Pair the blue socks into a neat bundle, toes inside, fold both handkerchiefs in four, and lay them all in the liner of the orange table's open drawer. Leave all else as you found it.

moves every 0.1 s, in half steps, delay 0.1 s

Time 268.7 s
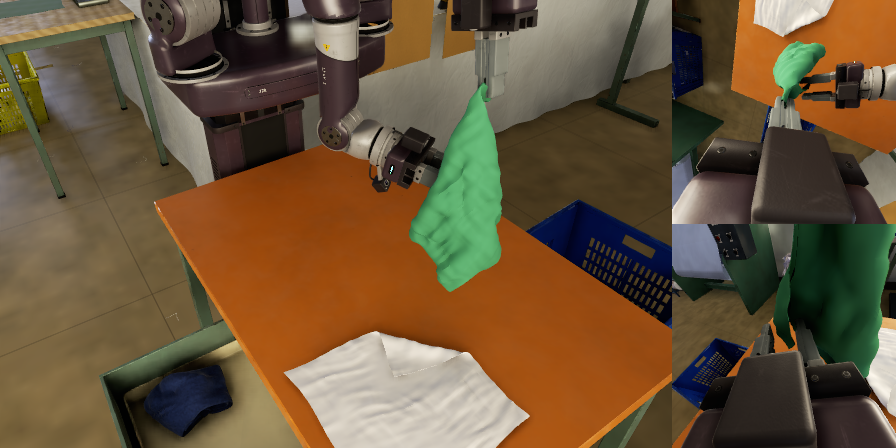C538 R553618426587524457455500410033e493536456 L555576418507597478436522574002e529497493

hold
hold
R497498503
hold
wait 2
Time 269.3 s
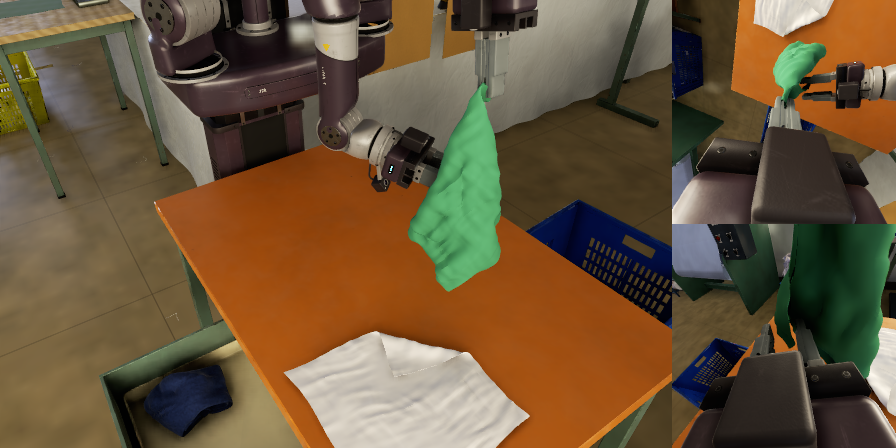C538 R553618426587524457455500410033e493536456 L555576418507597478436522574002e529497493

hold
R498498501500500500495
hold
R498496501500500500495
hold
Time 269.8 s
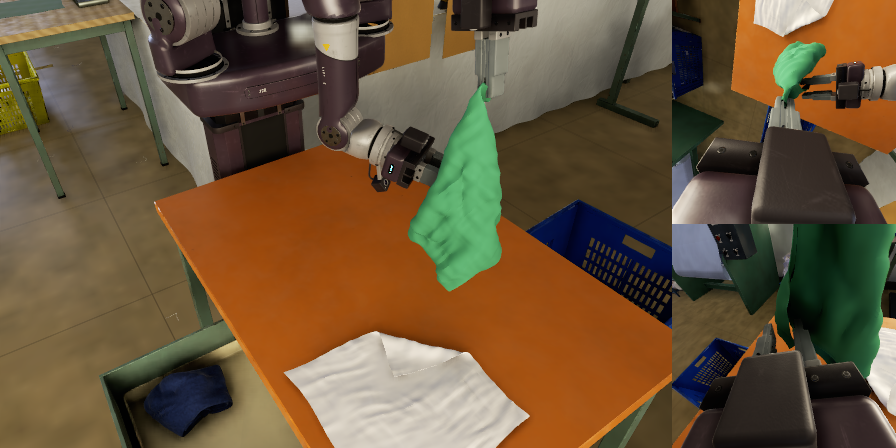C538 R553618426587524457455500410023e493536456 L555576418507597478436522574002e529497493

R498498501500500500495
hold
R498498501500500500495
hold
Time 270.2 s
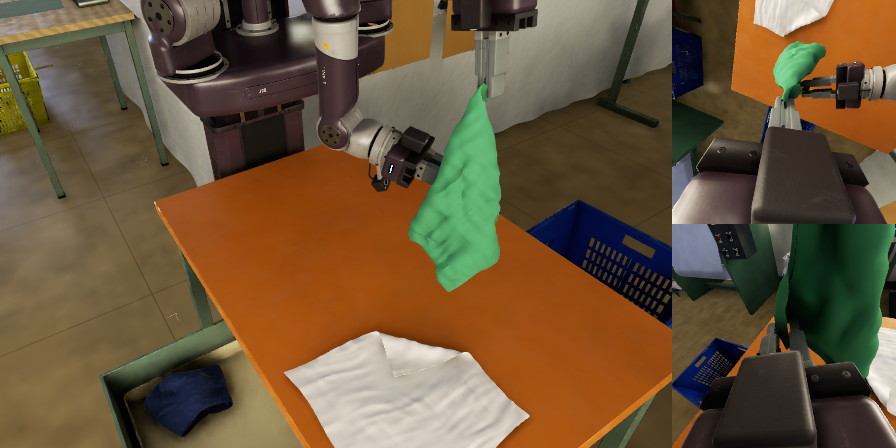C538 R553618426587524457455500410013e493536456 L555576418507597478436522574002e529497493

R497498503500500500496
hold
R498498501500500500497
hold
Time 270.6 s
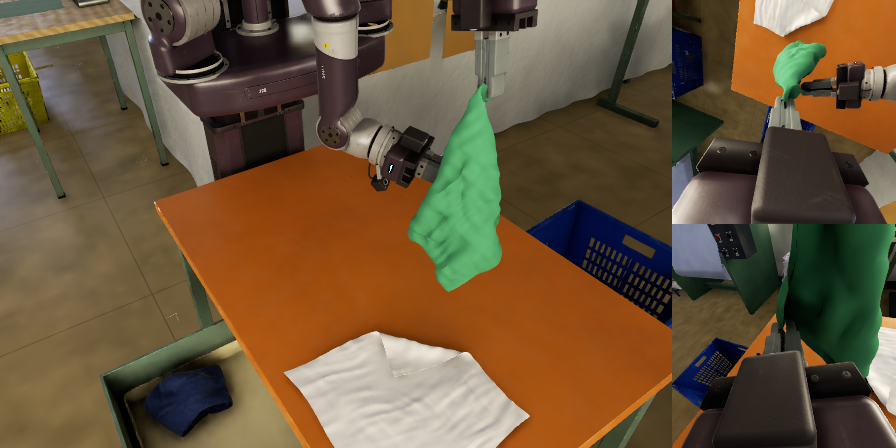C538 R553618426587524457455500410002e493536456 L555576418507597478436522574002e529497493

R498498501500500500497
hold
hold
R498498501499500498504
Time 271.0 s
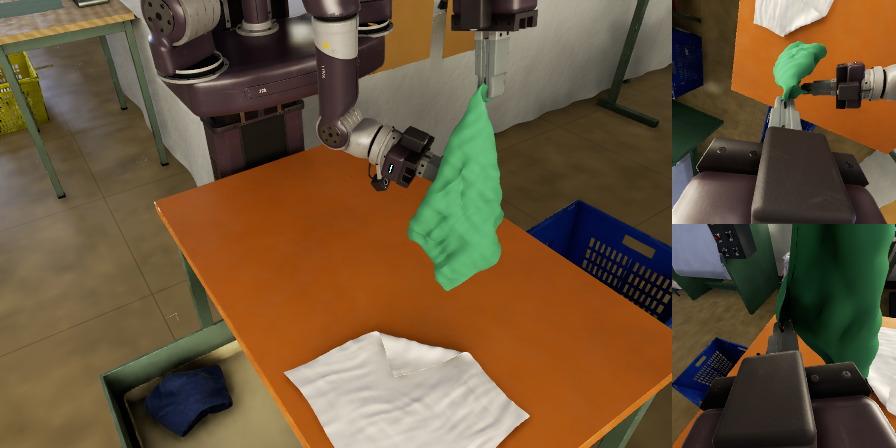C538 R553618426587524457455500410002e493536456 L555576418507597478436522574002e529497493

hold
hold
hold
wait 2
R473494499496500517500 L486502514503502500500
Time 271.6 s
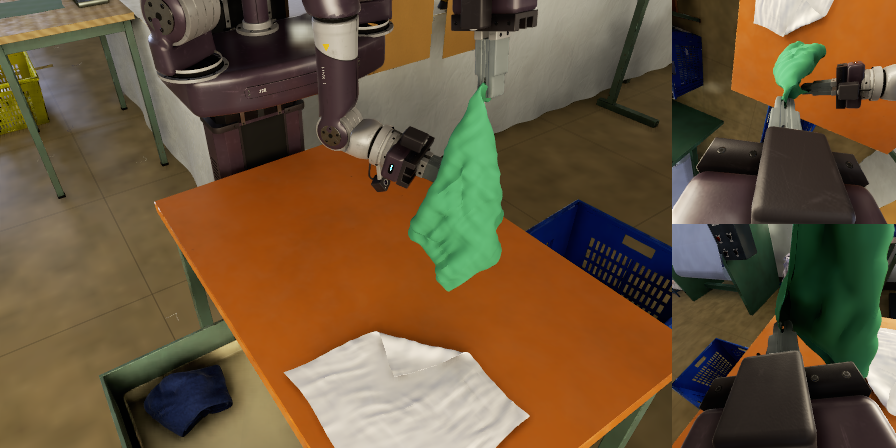C538 R553618426587524457455500410002e493536456 L555576418507597478436522574002e529497493

R448488497492500531500 L473506530506504500500
R435484497489500536500 L464508541507506502500
R434484496490498537500 L459508545510506502500
R435484495491496539500 L461510544511506504500
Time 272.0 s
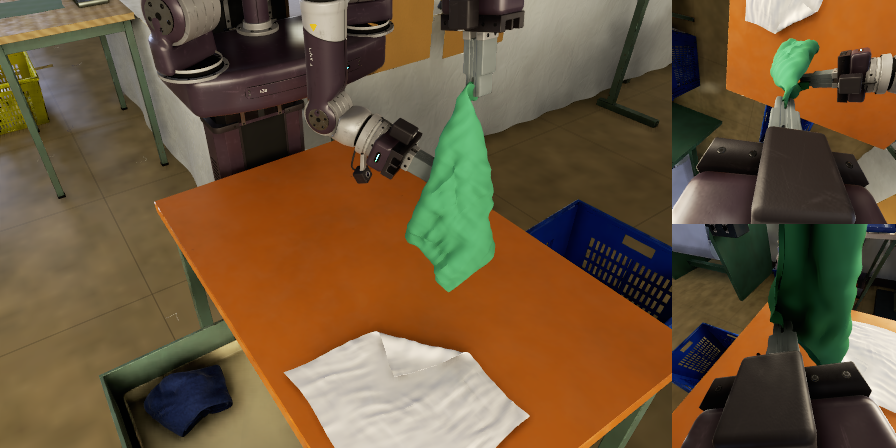C538 R545616426582536456457488411002e488527456 L551578423506598480438519576002e527495496

R435484492493496538500 L461512541510504505500
R435486495493496538500 L460514539508504504500
R435486495493494538500 L457514539507504502500
R434484496494492539500 L456516537507504502500
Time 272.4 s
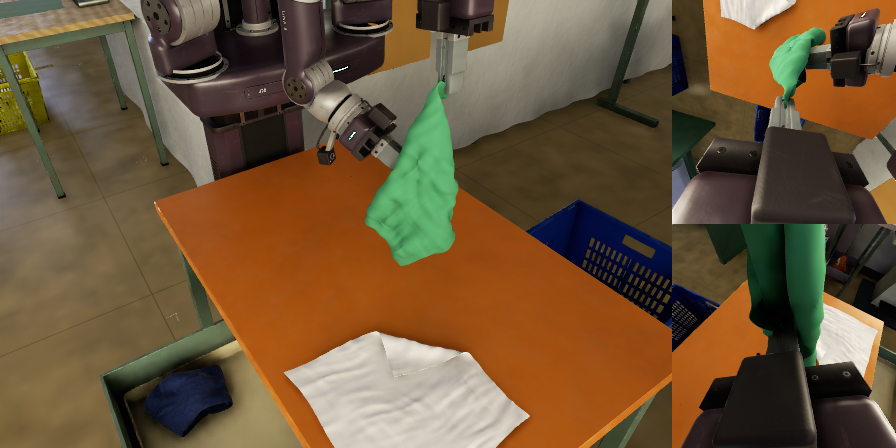C538 R529613424570557456467471410002e476511458 L541581433503599487441512580002e523492500

R432484497495492538500 L456516535505504503500
R429484500498490538500 L455516533504502502500
R432484503498488538500 L453518532504502502500
R430484507500486537500 L455518530504502502500
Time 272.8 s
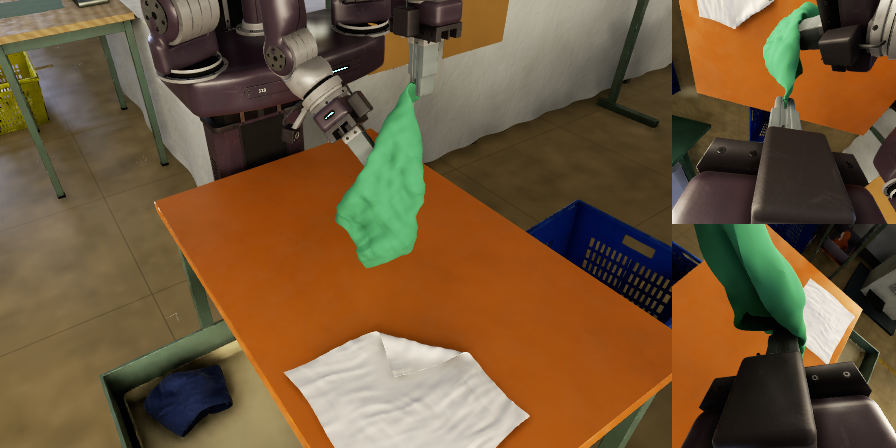C538 R517610424557570458480462410002e469503460 L533584439502600490442509581002e521491502

R428484511501486536500 L455518530504502502500
R428484514503484537500 L455518530504502502500
R429484515504482536500 L455518530504502502500
R426484515506482535500 L456516532504502502500
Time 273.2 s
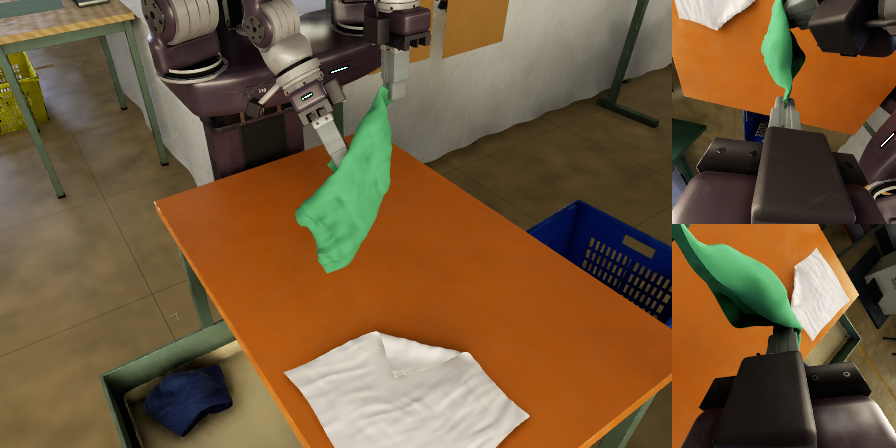C538 R503607426542584464500460408002e458495465 L524588445501600493443506582002e518490504

R429484515507482533500 L458516531504504502500
R441486514508484528500e483472504 L465514524e493502501
R453490506506488519500e496476493 L473510518e494504505
R463494505506490516500e492486496 L480506514501500502500
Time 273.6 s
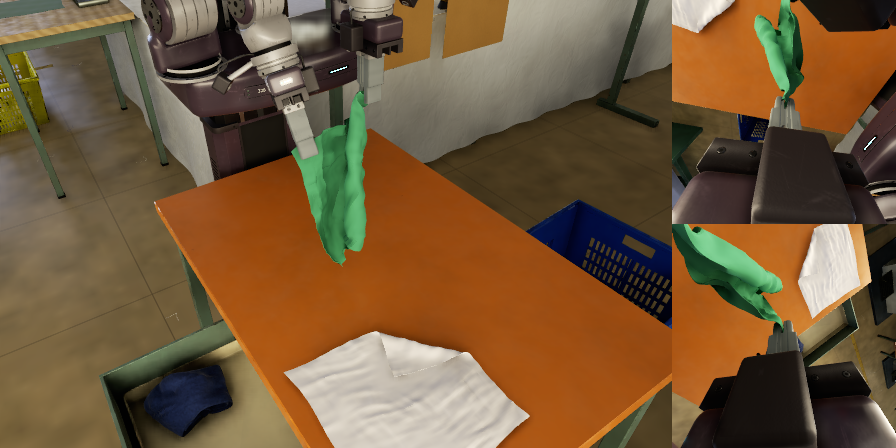C538 R488604430525593474522468408002e451488468 L514592451500600496445504583002e514489505

R465494506507490515500e485492504 L480506514
R454488510510486518500 L473510520503502500500
R436484515512480521500 L462514527503502500500
R425484516517478523500 L459516529504502502500
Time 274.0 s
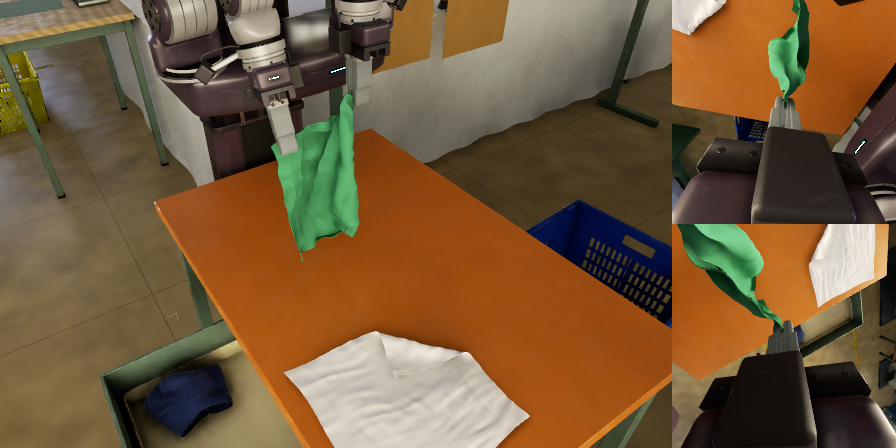C538 R479602431516597481534477409002e447486470 L509595454500600497445502584002e512490506

R422484516519478526500e473498515 L461514528504502502500
R431486514518480521500e476504515 L468512522503502500500e493502504
R442488512517482517500e482504510 L477510517e488498495
R464490510512488511500 L486506512e492496494
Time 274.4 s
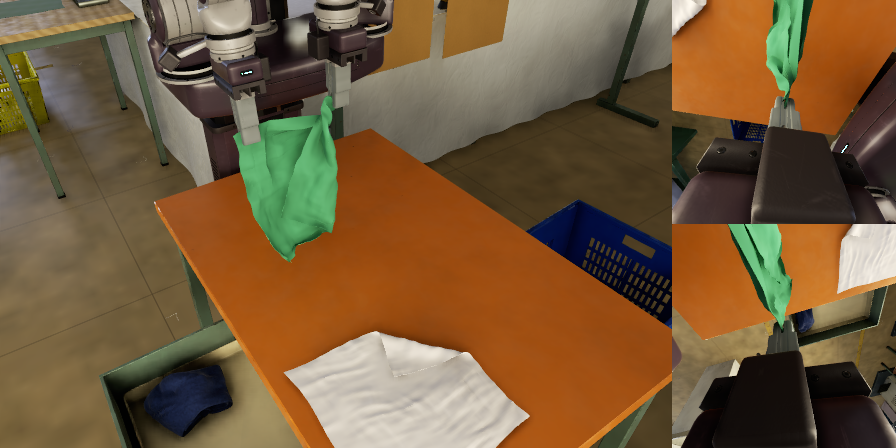C538 R466600434505600494548492413002e443486473 L502597459500600499446501584002e510490507

R485496504505494506500 Le497500497
R497498503
hold
L501498502
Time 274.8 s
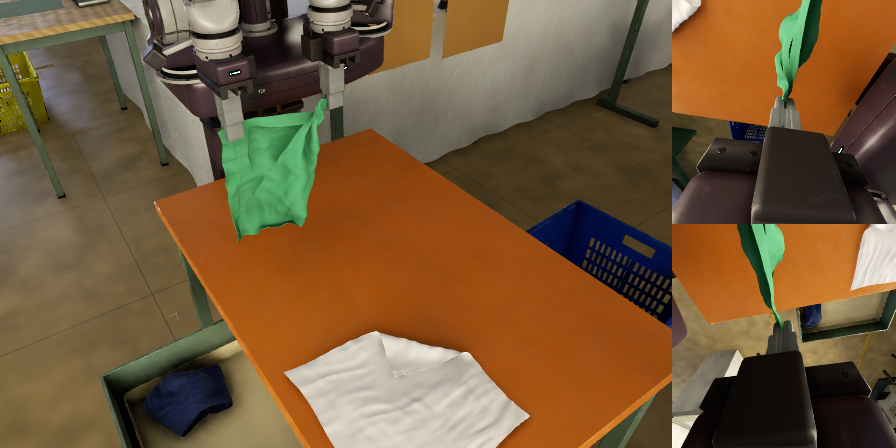C538 R461599435500600500554500416002e442486473 L501598460500600499446500584002e509490506

hold
R500500500
hold
R503500500
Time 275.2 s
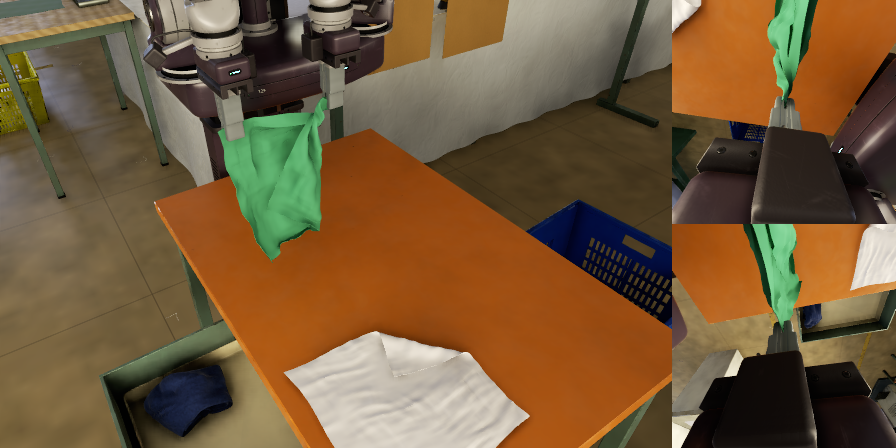C538 R461599435500600500553500416002e442486473 L500598460500600499446500584002e509490506

hold
hold
R500498503
hold
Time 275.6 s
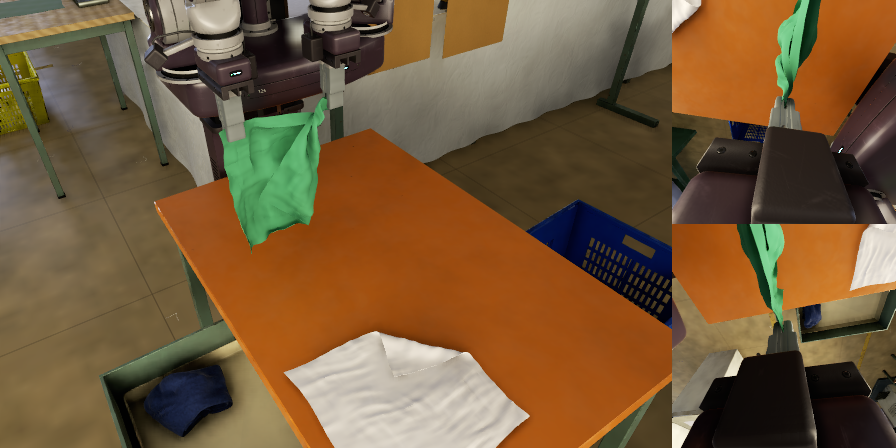C538 R461599435500600500553500415002e442486473 L501598460500600499446500584002e509490506

hold
hold
hold
hold
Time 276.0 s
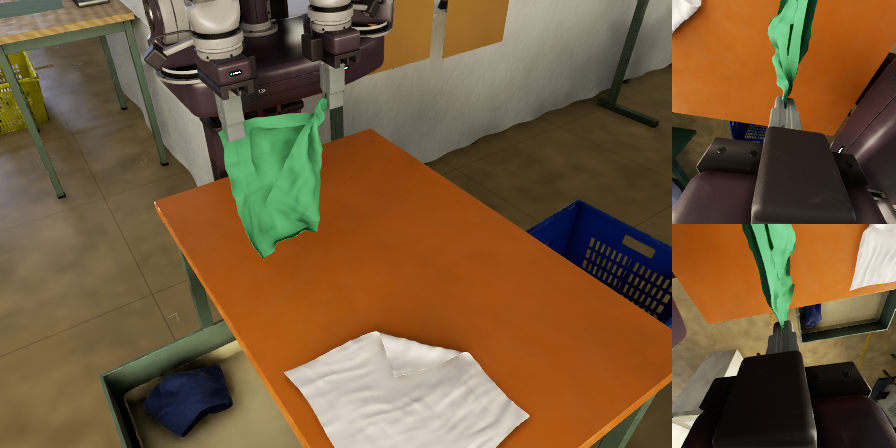C538 R461599435500600500553500415002e442486473 L501598460500600499446500584002e509490506

hold
hold
hold
hold
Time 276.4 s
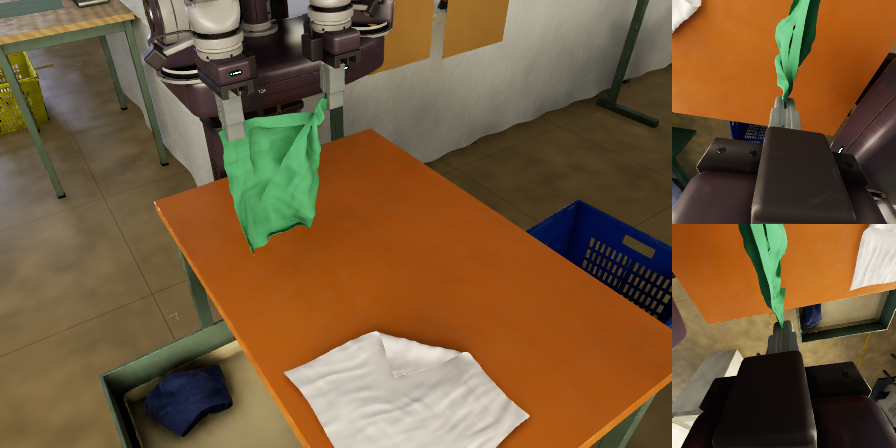C538 R461599435500600500553500415002e442486473 L501598460500600499446500584002e509490506

hold
hold
hold
hold
